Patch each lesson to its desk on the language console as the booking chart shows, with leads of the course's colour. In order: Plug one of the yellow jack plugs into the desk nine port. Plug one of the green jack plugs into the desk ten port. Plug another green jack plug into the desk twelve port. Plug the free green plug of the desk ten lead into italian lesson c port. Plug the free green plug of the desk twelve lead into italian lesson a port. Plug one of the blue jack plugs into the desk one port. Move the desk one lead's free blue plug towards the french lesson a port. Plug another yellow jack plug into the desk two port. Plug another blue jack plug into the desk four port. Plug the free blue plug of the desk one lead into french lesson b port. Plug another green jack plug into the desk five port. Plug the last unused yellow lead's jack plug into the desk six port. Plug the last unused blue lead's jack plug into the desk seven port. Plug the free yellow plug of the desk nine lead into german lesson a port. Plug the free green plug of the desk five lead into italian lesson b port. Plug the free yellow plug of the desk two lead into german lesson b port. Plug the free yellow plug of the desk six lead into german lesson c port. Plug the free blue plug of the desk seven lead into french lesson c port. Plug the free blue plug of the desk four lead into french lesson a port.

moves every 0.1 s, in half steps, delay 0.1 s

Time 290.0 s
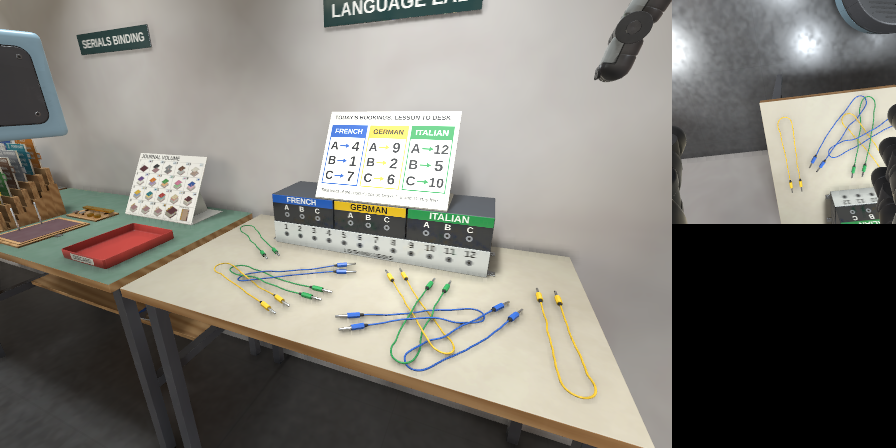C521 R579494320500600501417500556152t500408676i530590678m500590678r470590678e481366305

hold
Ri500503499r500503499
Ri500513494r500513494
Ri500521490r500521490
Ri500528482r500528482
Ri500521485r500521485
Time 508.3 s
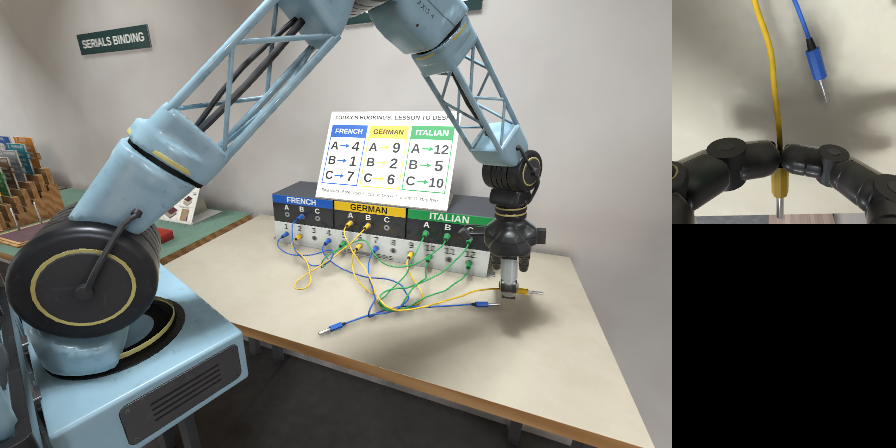C521 R595603416513599498544496590000t500485658i530610668m500508659r470611668e509461380

R453408534507464504500i500502499r500502498
R440424541510452507500t500504498m500494497r500503498
R428446548512444508500i500503498
R421464552512440508500t500505498m500493496
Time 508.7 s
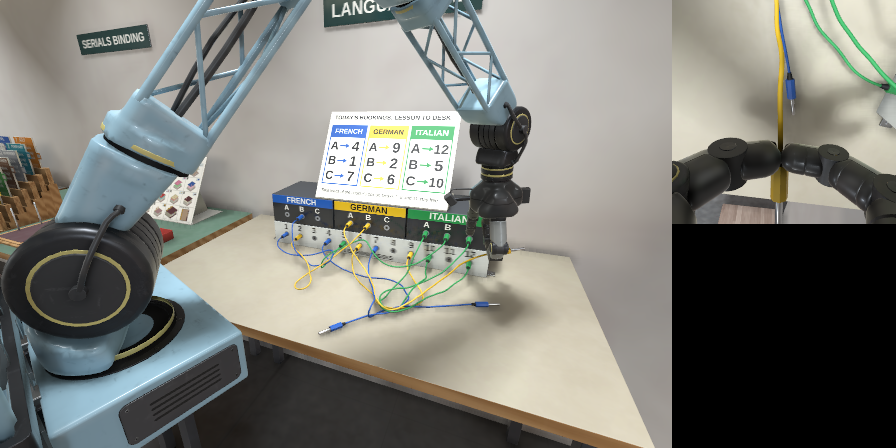C521 R584585424510599508517491598000t500486657i530610668m500508660r470612667e499449371

R416482555512440510500m500492496
R413494556509442511500t500506497m500491495r500499500
R413504556509442513500i500499500m500490494
R411512558508442515500t500507497i500499501m500489494r500499501
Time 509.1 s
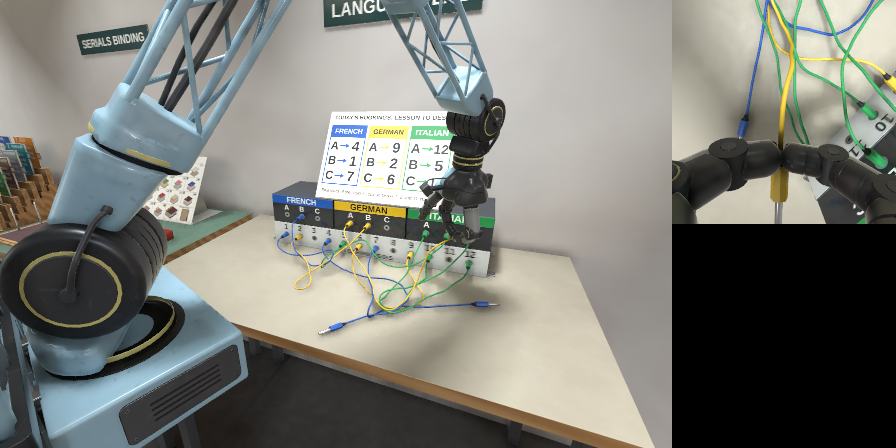C521 R566581436499599517474483595000t500486658i530611667m500508660r470611668e495445364

R413520558506444514500
R412526560506444514500t500508496i500498501m500488493r500498502
R413530562504444516500i500497502m500487491r500498501
R420532562504444516500e538538534
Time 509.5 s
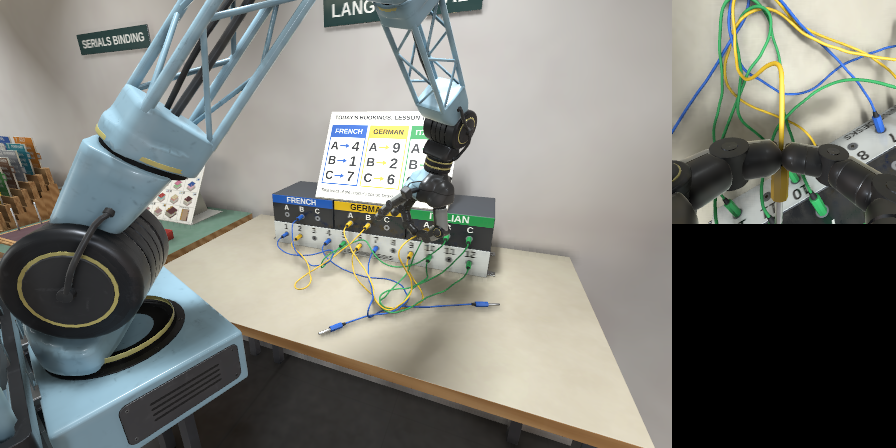C521 R546585448482597517439476576000t500486658i530609669m500508661r470610668e500448364

R424534568502446515500t500509495i500498502m500485491r500499500e541546547
R428536571500448515500t500509494i500497502m500484490r500497502
R446536572499456510500i500497502m500484489r500496502
R466532567500468508500t500510494i500498501m500483489r500495503
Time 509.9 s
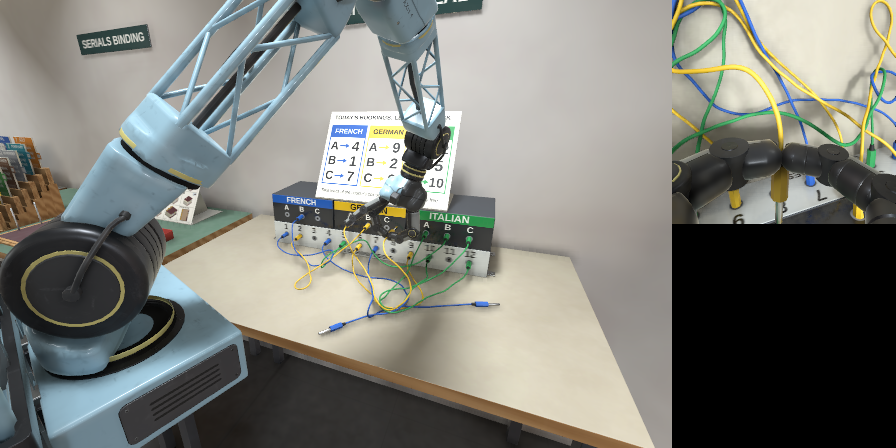C521 R530593462467594507418468547000t500486658i530607671m500508661r470608670e508457373

R484524556i500498501m500482488
R500518542t500511493i500497501r500496502
R504508522502500501500i500497502m500481487r500496502
Rt500510494i500495503m500483489r500494503
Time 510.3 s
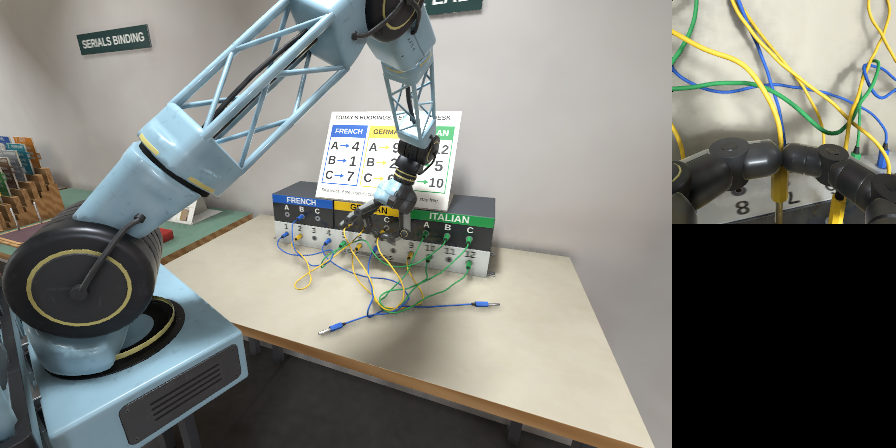C521 R528597473464593503414466538000t500486658i530603672m500508661r470603672e513467383

Rt500506496i500493504m500488493r500493504
Ri500495502r500494503
hold
R502500507498502499500i500498500
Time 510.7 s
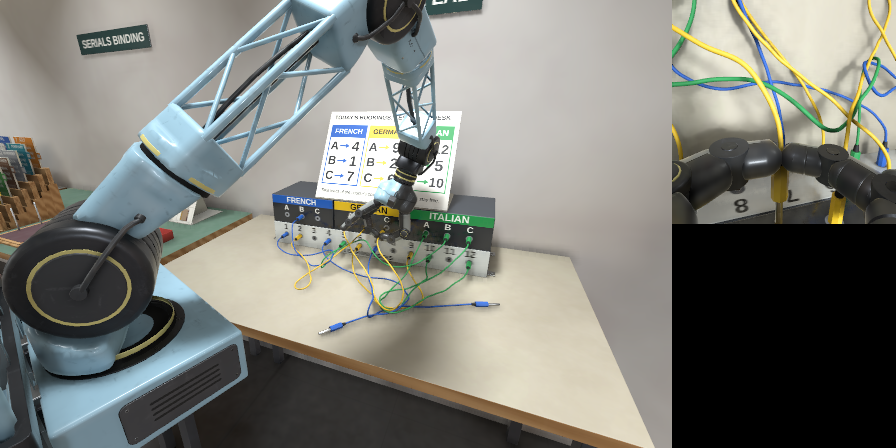C521 R528597473464593504414465538000t500486658i530597675m500508661r470596676e514467383

R504500514496504499500i500497501m500489493
R506504523
R505506524501502498500
R506500514512502493500
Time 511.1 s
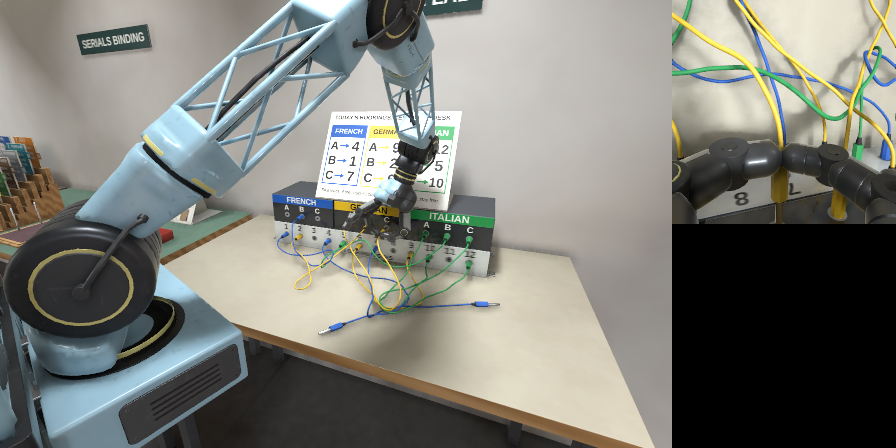C521 R529598477464593503415466540000t500486658i530595676m500508661r470595676e514469386

R505492504524500488500
R503486497531498488500t500507496m500488492
R502488499531498488500t500510495m500485491
R503494503519500493500t500511493m500483489
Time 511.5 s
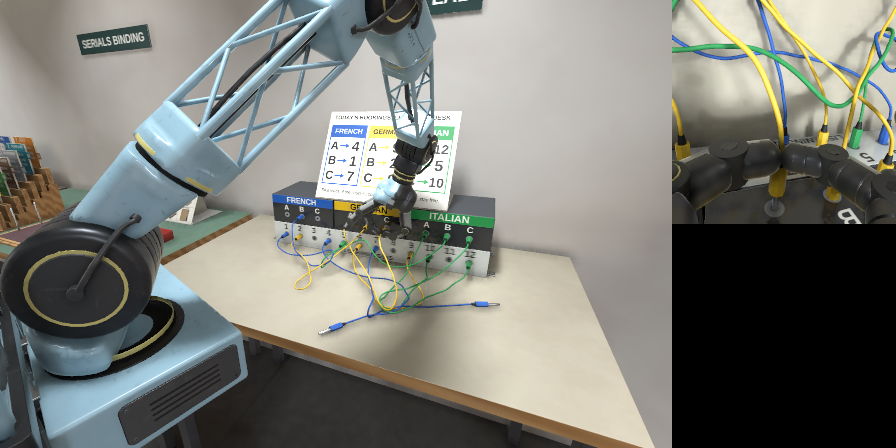C521 R530597478471594518412467534000t500486658i530594676m500508660r470595676e513465380

R503496505t500513492m500481487
R502500507t500515490m500478485
R502498507502500499500t500516489m500476483
hold
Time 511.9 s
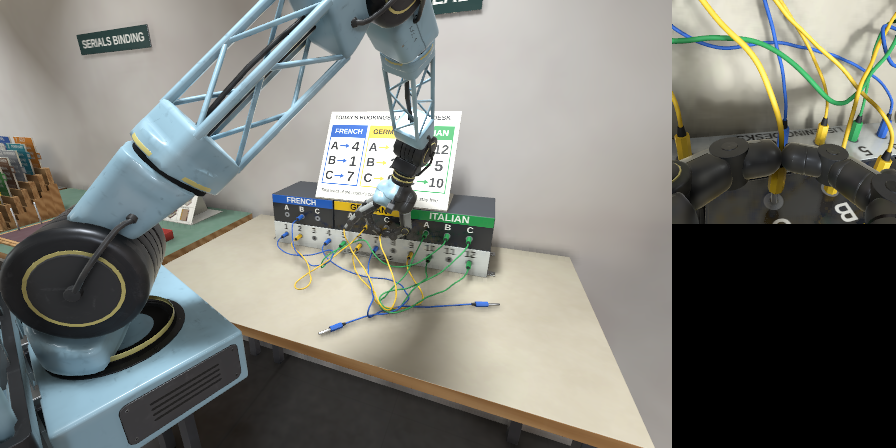C521 R530597478473594523411467533000t500486659i530594676m500508661r470595676e513463376

hold
R508498515
R511498526
R513498533
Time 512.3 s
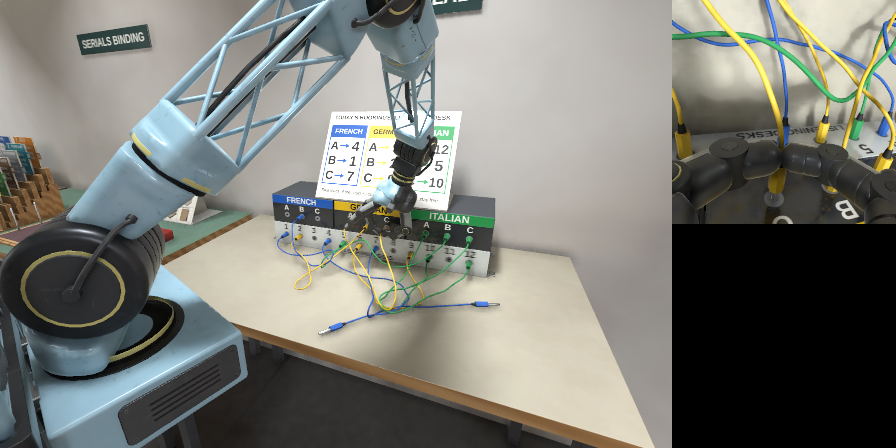C521 R531597480474594523411467532000t500486659i530594676m500508661r470595676e514464376

R515494534
R510496524
hold
hold
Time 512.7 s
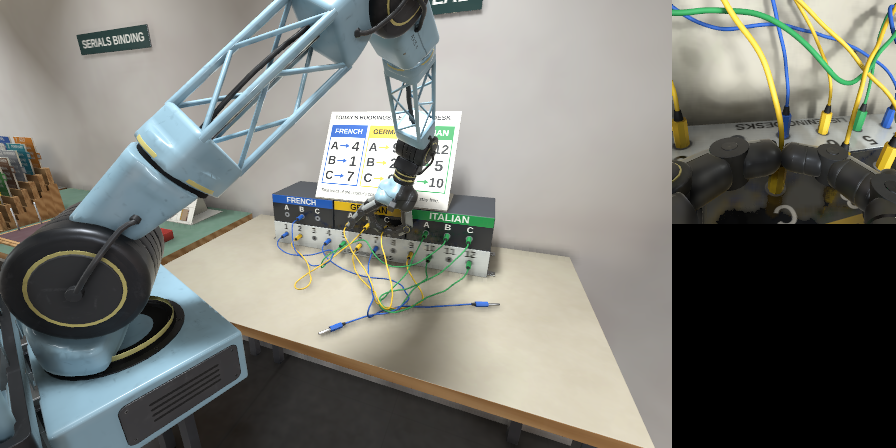C521 R532597483473594523411467533000t500486659i530594676m500508661r470595676e515466379

R503494505
R499494496
hold
R499494496
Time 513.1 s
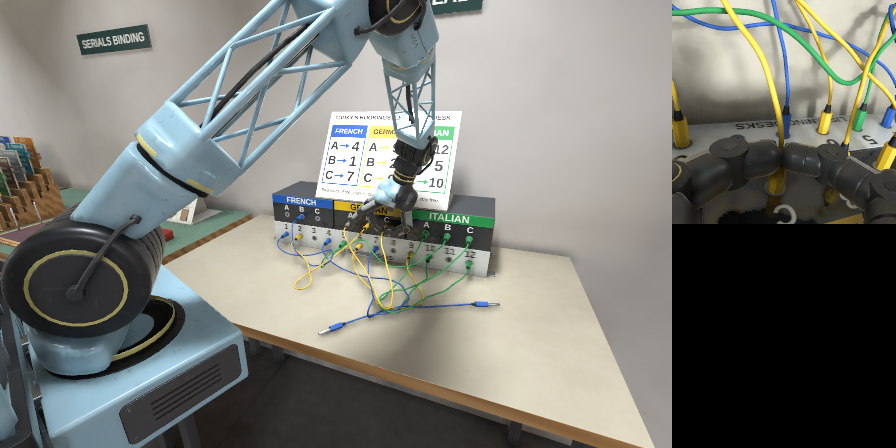C521 R532597483474594524411467532000t500486659i530594676m500507661r470595676e514465378

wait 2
R501496498t500515490i500503499m500479485r500503499
Rt500506495i500514493m500491492r500514492
R499496496t500497499i500519489m500506498r500517491
R499492489t500493500i500521487m500511499r500521487
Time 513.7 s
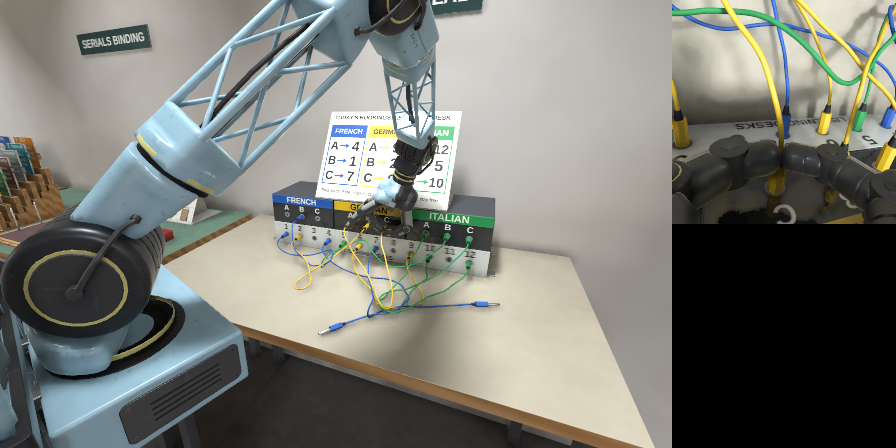C521 R532597483474594523411467532000t500486659i530598675m500507661r470598675e514465378

R499480473500502500500t500492500i500518487m500513500r500518487
R503468453500504500500t500494499i500512491m500509501r500513490
R517462428499512498500t500498499i500508494m500503500r500508493
R532462409497520495500
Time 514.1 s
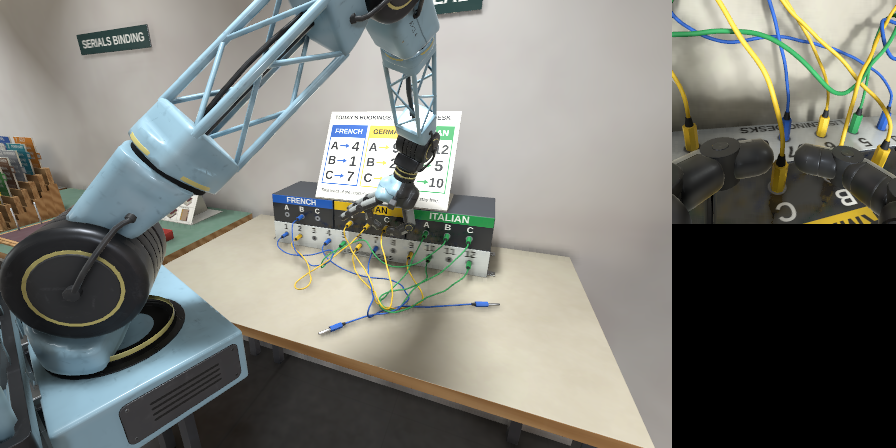C521 R532593477474594524412467534016t500479659i530621660m500519660r470621660e512461374

R545472403496524493500m500499500
R553486403496524493500
R559496404493524494500
R564502406493526494500
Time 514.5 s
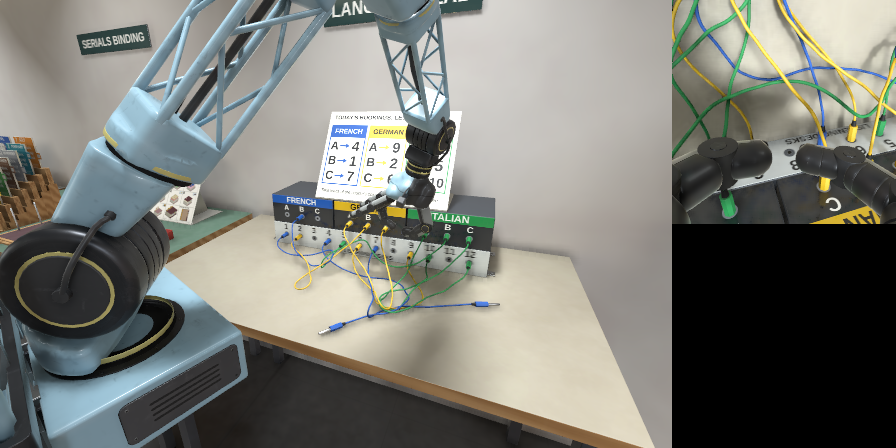C521 R541587457483595526417472548016t500479658i530623658m500519660r470625657e505451361

R565506411493526494500
R569508412494526492500
R570512414492526491500
R570516416491528493500
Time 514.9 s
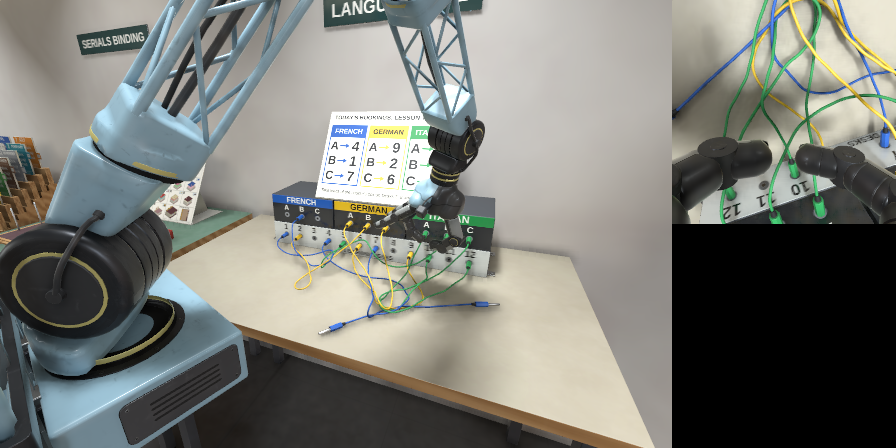C521 R555588438493597524427478564016t500479658i530623658m500518660r470625657e502447354

R575524422491530493500
R575530428491530493500
R566538450491526493500
R557544477491522493500i500502498
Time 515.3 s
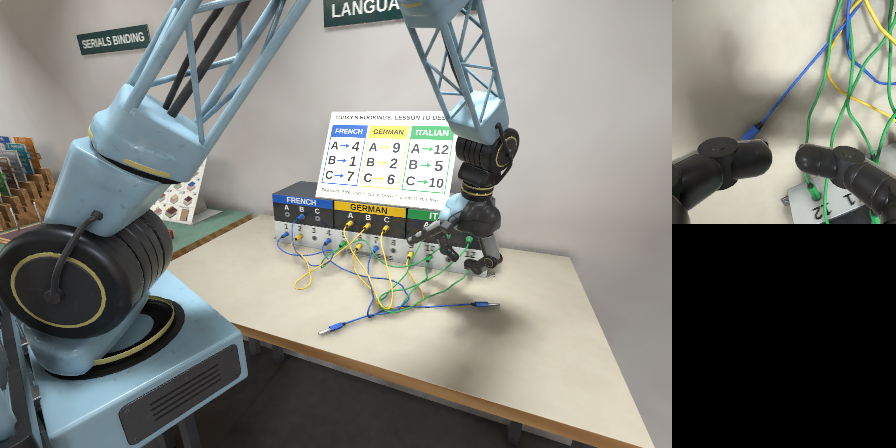C521 R571593420501598520442485580016t500479658i530623658m500518660r470625657e503449352

R537540500493514496500
R521532514497508497500
R509518511
hold
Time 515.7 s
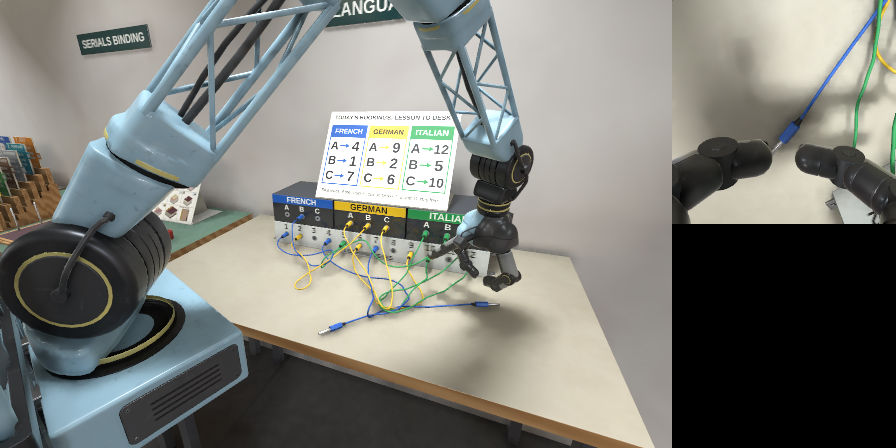C521 R580602418505599515451489587016t500479658i530623659m500518660r470625657e509454358

hold
hold
R502516509
R504532516
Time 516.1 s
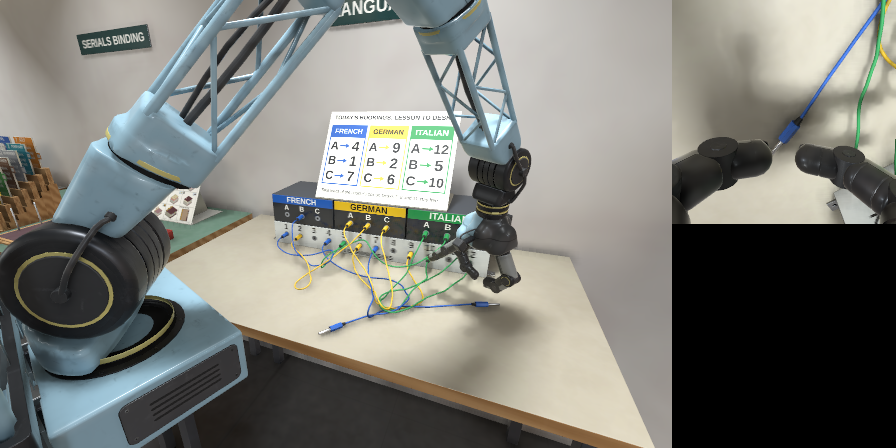C521 R581602419506599515451490587016t500479658i530623659m500518660r470625657e509454358

R506546523500502500500
R505550524500504500500
R505552526500504500500
R505552526
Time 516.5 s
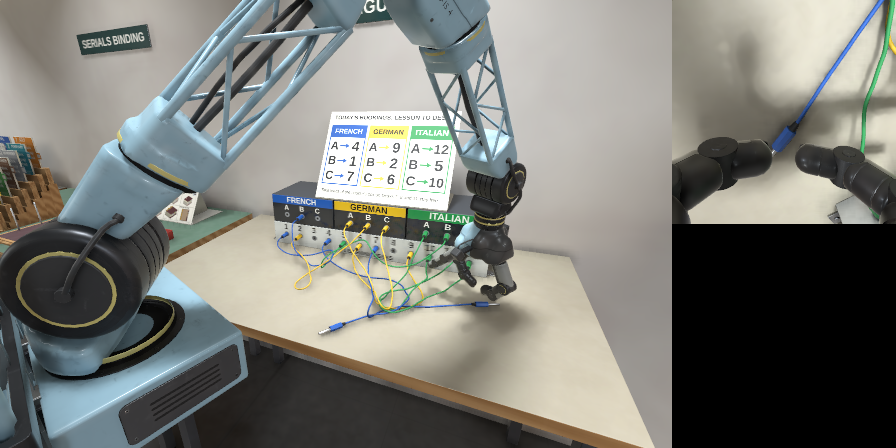C521 R582611423506599515453490588016t500479658i530623659m500518660r470625657e514460363

R504548522500502500500
R502540515
R500532508
R501522502
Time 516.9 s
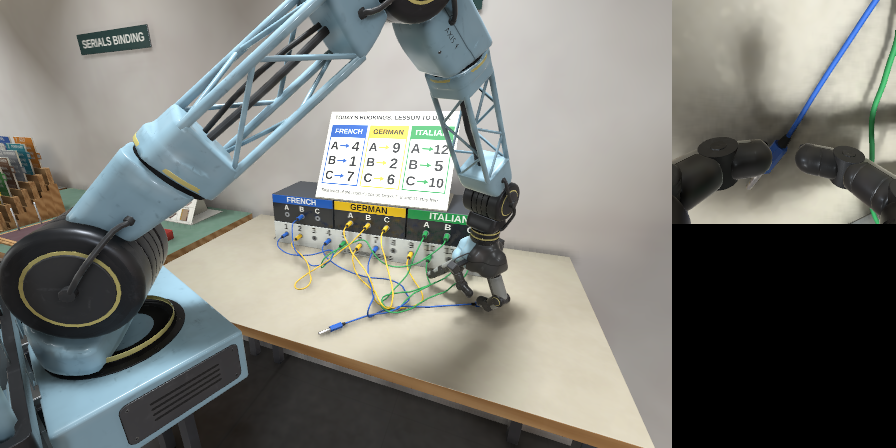C521 R582621428505599514454490588016t500479658i530623659m500518660r470625656e519467368

R500516500
R500510500i500503497r500499501
Ri500504496
R500502500
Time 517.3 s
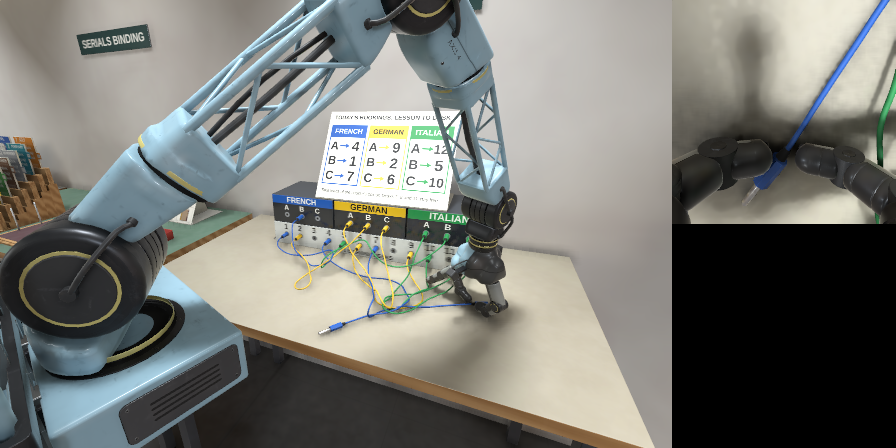C521 R583625428506599515454490588016t500479658i530623659m500518660r470625656e521469369

Ri500503497
hold
Rt500501500i500501499m500498500
R500502500t500504500m500495500
R501504498
Rt500504500i500502498m500495500
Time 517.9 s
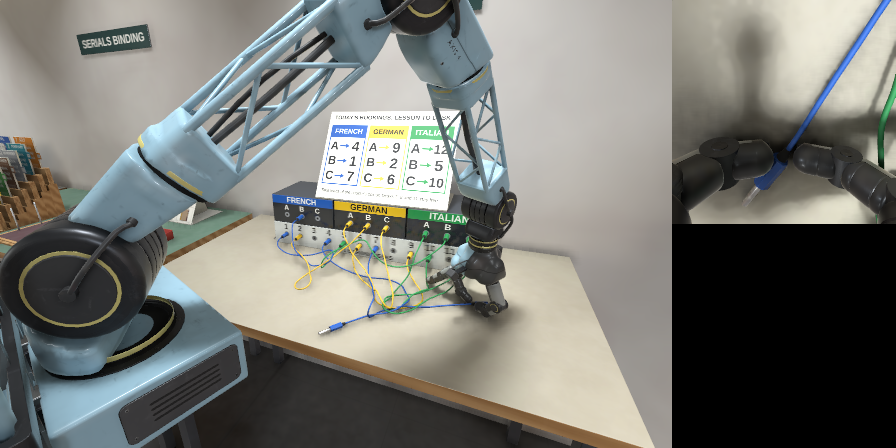C521 R583625428506599515454490588012t500481657i530622659m500516660r470625657e521469369

R498502499t500503501m500495500
Rt500499501m500499500
Rt500504498i500501499m500491495r500496503
R500500500t500510494i500497502m500483489r500493506
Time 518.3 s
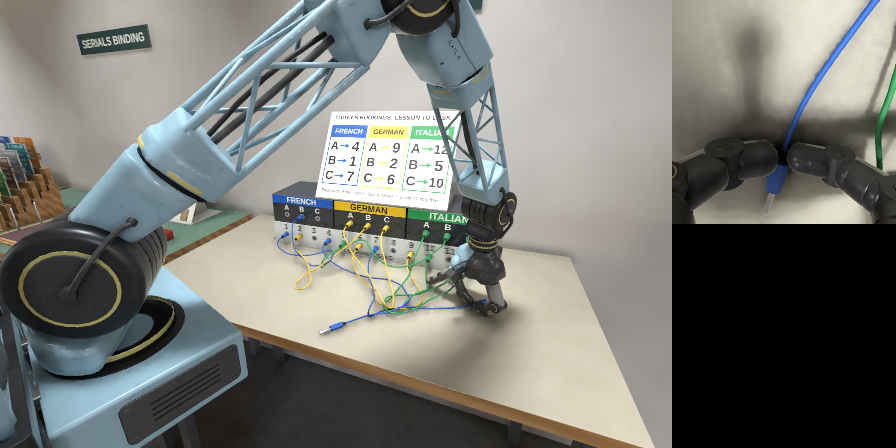C521 R583625428506599515454490588006t500483658i530622660m500512660r470625657e521469369

R500496500t500514492i500493505m500478485r500493506
R500490500t500512493i500492507m500483490r500492506
R501482498t500508496i500493505m500488494r500492506
R499466489t500505498i500495503m500492497r500492506e481476493
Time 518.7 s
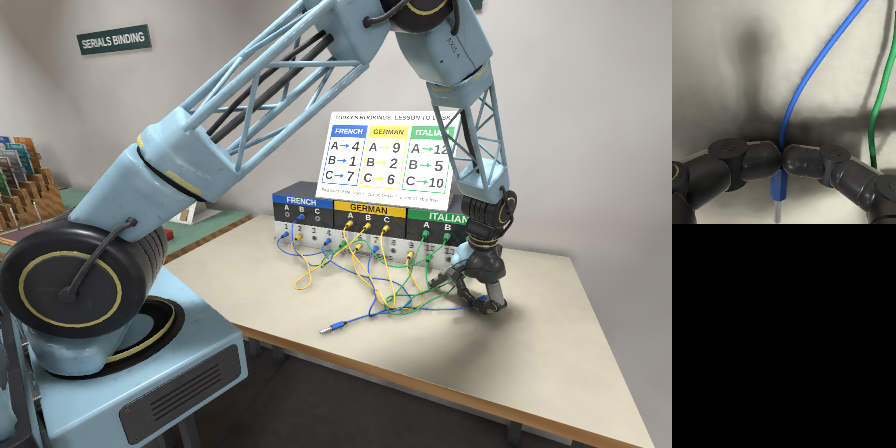C521 R582624428506599515454490588000t500486656i530612668m500508658r470616664e520468369

R494446477i500495503r500492505
R484422462500498500500t500506498i500494503m500491496r500492505
R476406454t500507497i500494503m500490494r500492505
R458400457501492504500t500508496i500494503m500487493r500492505
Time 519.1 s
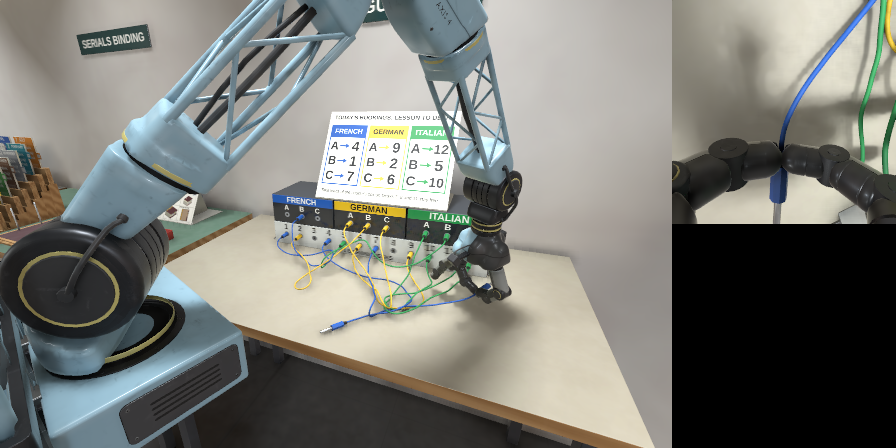C521 R580611422506599515454490588000t500486657i530605672m500508659r470607670e514460365

R443404467502486509500t500510495i500494503m500485491r500492505
R427414479502482509500t500511494i500494503m500482489r500494503
R414424494501482511500t500512493i500495502m500480487
R404436510501480511500t500514491i500496502m500478485
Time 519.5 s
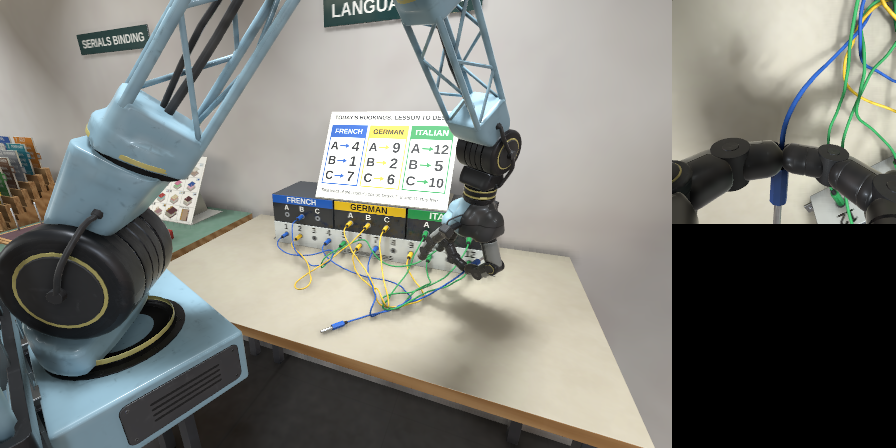C521 R567591416501599517445487583000t500487657i530598675m500508659r470598675e500446353

R400446523501480511500t500514492i500497501r500498501
R395458532501480513500r500497501
R393468540501480513500
R394476549501480513500
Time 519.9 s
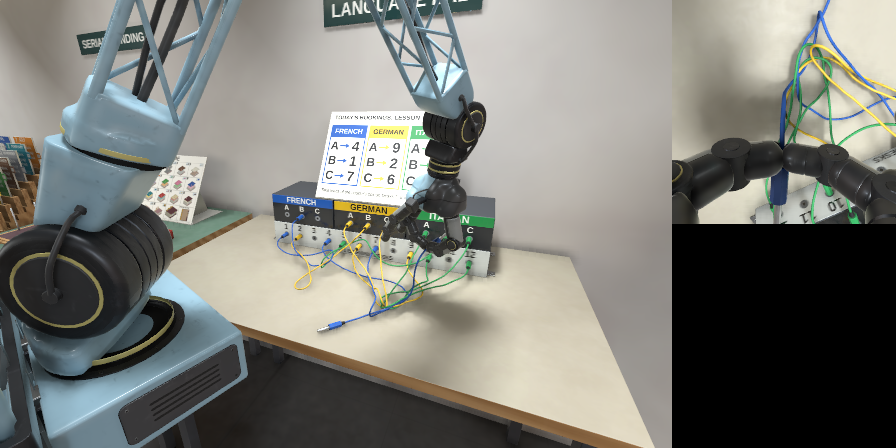C521 R545581421492598517435482574000t500488658i530594676m500508660r470596676e487438350

R395482553499480510500
R396490559499482510500
R397496562501482511500
R400500565501482511500t500513492m500479486
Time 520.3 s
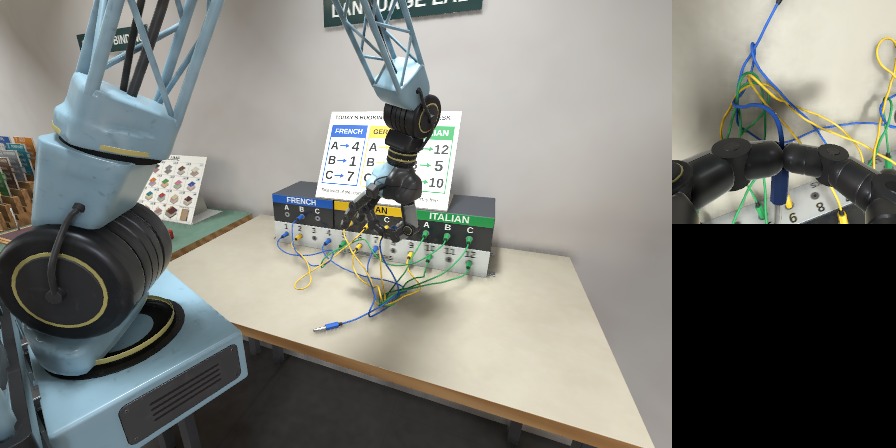C521 R523578432484598515427478565000t500488658i530594676m500508660r470594676e480434353

R404502566499484510500m500478485
R416506561500486508500m500479486r500499500
R431508553500488506500t500512493i500499500m500481488
R451508540500490506500t500513492m500480486
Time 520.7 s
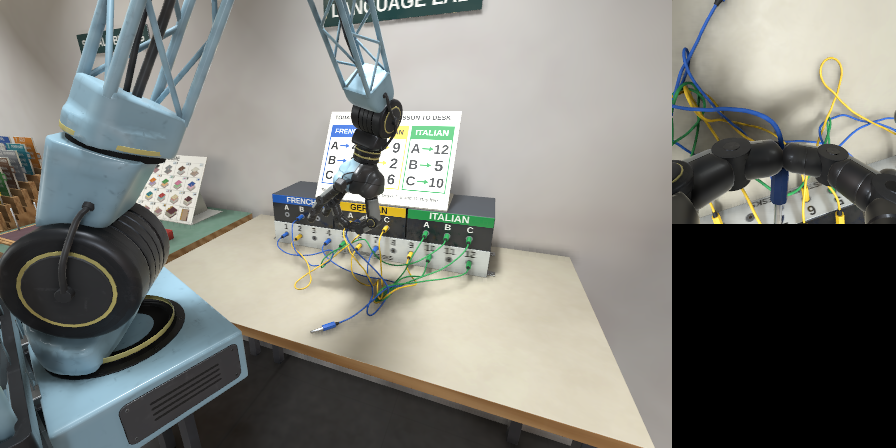C521 R504578446477597512421474556000t500488658i530594676m500508660r470594676e479435359

R465506529501492504500t500512492m500481487
R483504516t500509495i500498501m500486491r500498501
R494500505t500507496i500499501m500488493r500499501
Ri500500501
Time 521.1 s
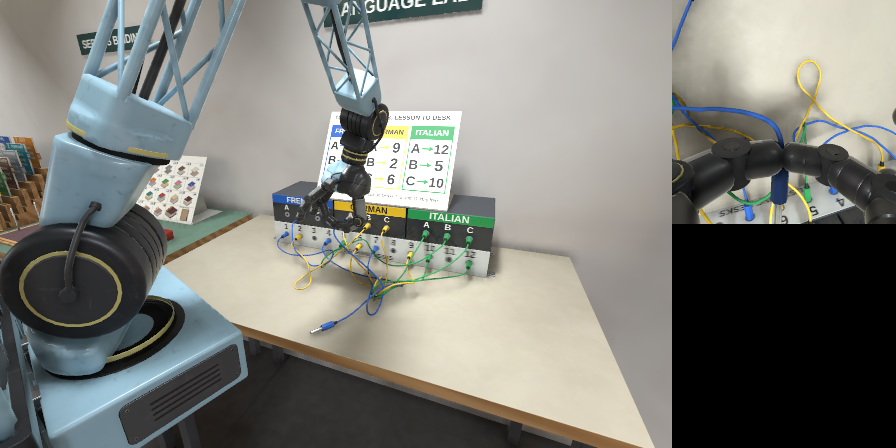C521 R497580451474596511420473553000t500488658i530593677m500508660r470593677e481436363

Ri500501500r500501500
R498500499
R487502511499500502500
R472504525499498502500
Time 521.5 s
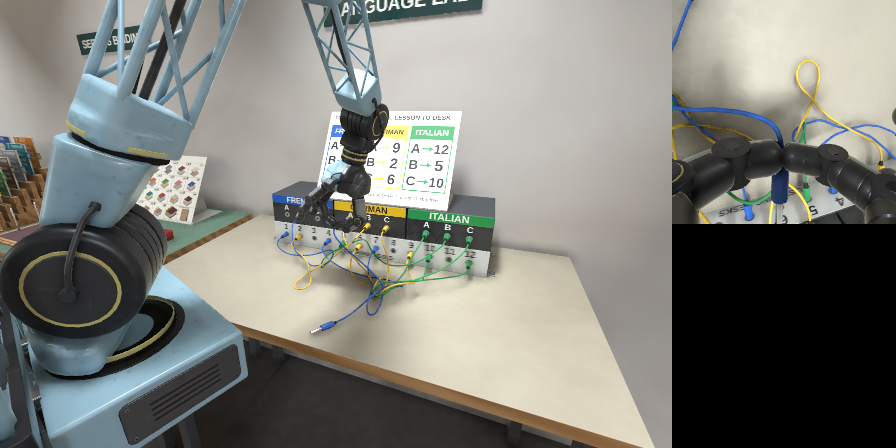C521 R497580451474596511420472553000t500488658i530593677m500508661r470593677e481436363

R456510544499494502500
R442518556499492504500
R438524565498490506500
R438528570498488506500
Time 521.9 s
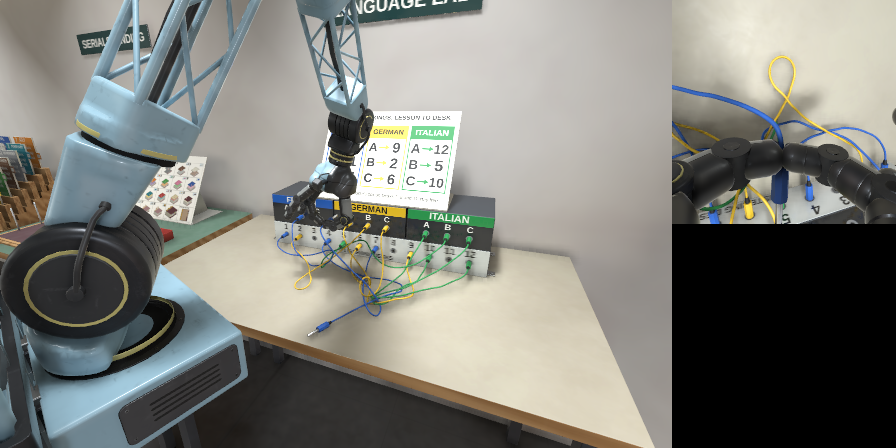C521 R487582461471595509418471549000t500488658i530593677m500508661r470593677e483439370

R445528574500488506500
R451530577500490506500t500508495i500501499m500487492r500501499
R458534580501490504500
R464536581501490504500
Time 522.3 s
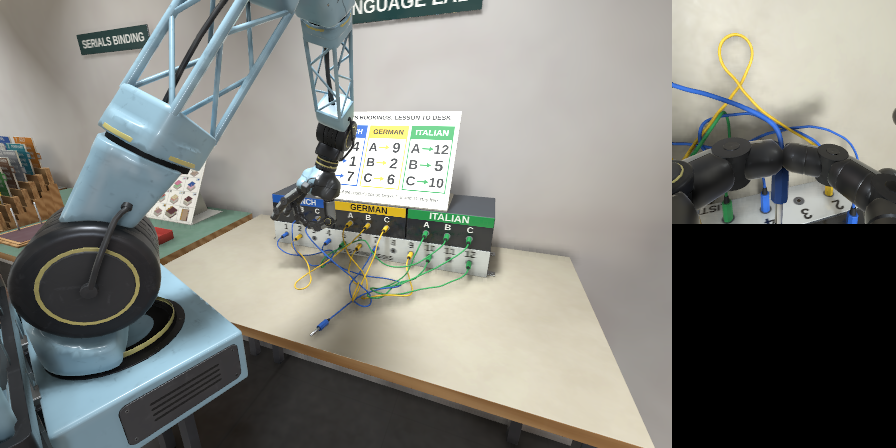C521 R476589477466594505416467543000t500488658i530593677m500508661r470593677e490447384

R478534577501492504500t500509495m500485491
R491530566t500508495m500487492
R502522552
R505514539
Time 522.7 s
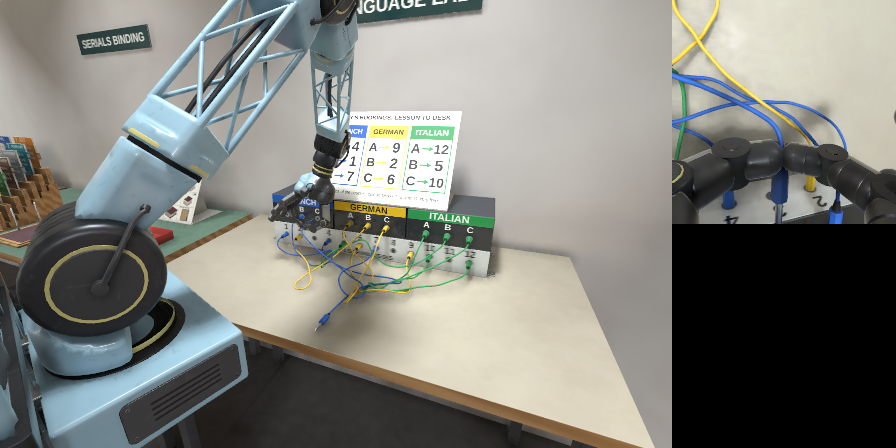C521 R472596492464593503415465539000t500488658i530594676m500508661r470594676e494458398

R506506523t500509495m500485491
Rt500508496m500488493
hold
hold
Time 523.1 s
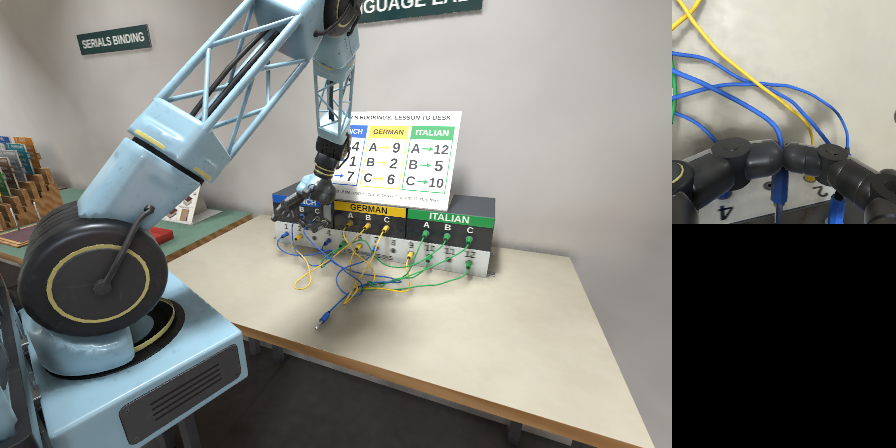C521 R472597496464593503415465539000t500488659i530594676m500508661r470594676e495462403

R504500507
R508502517498500499500
R507506525
R507510525501502498500
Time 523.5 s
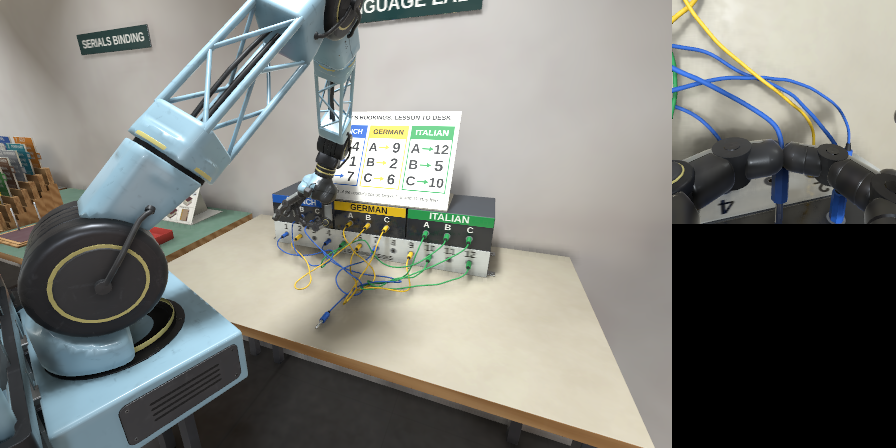C521 R473598499464593503414466539000t500488659i530594676m500508661r470594676e495463404

R506502514512502495500
R505490504524500490500
R503486497531500488500t500508495m500487492
R501492498531500488500t500510494m500484490
